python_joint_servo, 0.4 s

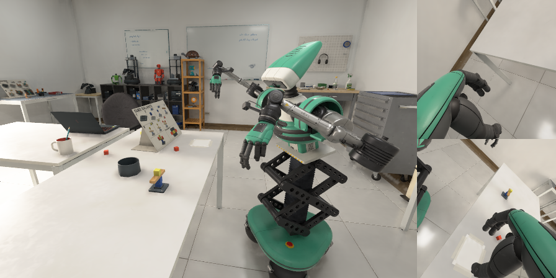R joints 62 101 -15 92 136 -103 -57, 377 -438 323, 1 -1 -100, 33 94 0, 61, tips 15 9 125, 23 84 126, 6 84 125, -10 40 66, -21 39 60. L joints 47 80 -7 129 61 -104 68, 469 370 199, -1 0 -100, -80 -59 0, 60, tips 15 -9 124, 24 -84 125, 7 -84 125, -10 -40 66, -22 -39 60. Torso joints 130. Base. Camera 754 970 497, -21 -93 -32, -98 22 0
right.servo_j([1.085, 1.764, -0.263, 1.614, 2.373, -1.804, -1.003])
right.gripper.move(0.061)
right.move_thumb(0.015, 0.009, 0.125)
right.move_index(0.023, 0.084, 0.126)
right.move_middle(0.006, 0.084, 0.125)
right.move_ring(-0.010, 0.040, 0.066)
right.move_little(-0.021, 0.039, 0.060)
left.servo_j([0.816, 1.397, -0.129, 2.257, 1.063, -1.807, 1.194])
left.gripper.move(0.060)
left.move_thumb(0.015, -0.009, 0.124)
left.move_index(0.024, -0.084, 0.125)
left.move_middle(0.007, -0.084, 0.125)
left.move_ring(-0.010, -0.040, 0.066)
left.move_little(-0.022, -0.039, 0.060)
torso.move(0.130)
base.move(0.000, 0.000, 0.000)

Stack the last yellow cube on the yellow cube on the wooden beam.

right.servo_j([1.087, 1.765, -0.267, 1.612, 2.374, -1.804, -1.007])
right.move_ring(-0.010, 0.040, 0.065)
right.move_little(-0.021, 0.040, 0.059)
left.servo_j([0.826, 1.390, -0.136, 2.258, 1.059, -1.814, 1.194])
left.move_index(0.023, -0.085, 0.125)
left.move_little(-0.022, -0.039, 0.059)
base.move(-0.039, -0.090, 0.112)
